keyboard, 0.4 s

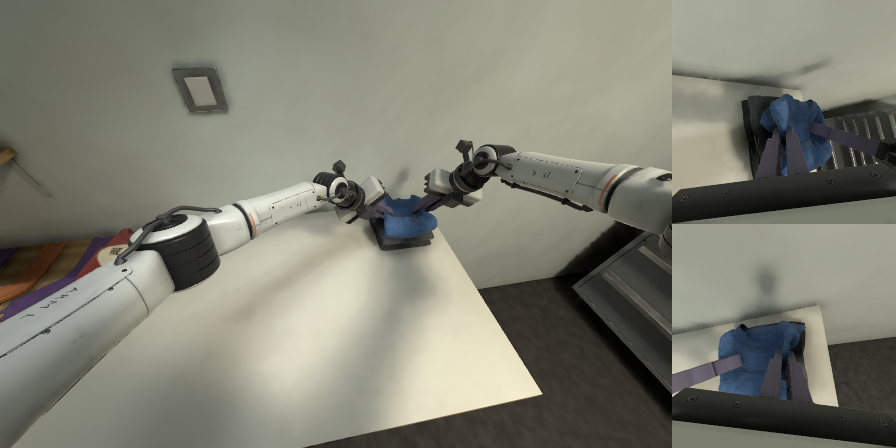R 246 492 538, -27 88 40, 94 32 -6, 8. L 148 493 527, 62 67 41, 70 -71 8, 8. Base. Head 3 46. Camera 573, 0 72 70, 100 0 0

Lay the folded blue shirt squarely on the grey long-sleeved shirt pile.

R> d5 r2 w1 e1 l1 z28 L> a6 r4 z28
